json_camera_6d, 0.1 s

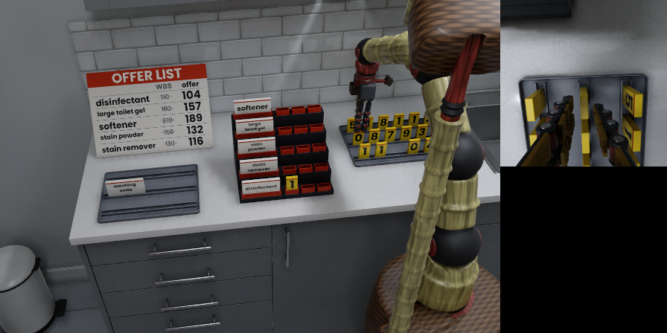R 381 -150 1814, 3 77 64, -11 -63 77, 26. Base. Camera 1142, -3 -77 -63
{"arm": {"position": [0.381, -0.150, 1.814], "rotation": [-0.993, 0.092, -0.072, -0.114, -0.631, 0.767], "gripper": 0.026}, "base": [0.000, 0.000, 0.000]}

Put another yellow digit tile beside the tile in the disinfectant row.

{"arm": {"position": [0.382, -0.141, 1.823], "rotation": [-0.994, 0.086, -0.064, -0.104, -0.631, 0.769], "gripper": 0.026}, "base": [0.000, 0.000, 0.000]}
